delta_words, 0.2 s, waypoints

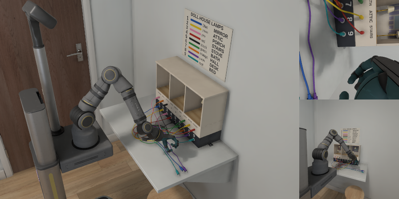R 132 1090 1210, 45 80 -40, 74 -9 66, 9, tips 15 24 91, 15 55 92, 5 37 62. Base. Camera 1189, 0 54 84, 100 0 0

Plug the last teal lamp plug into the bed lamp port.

R right 2 down 19 near 33 tipaway 1 cw 11 tipright 3 close 1t501500500i500500500m500500500
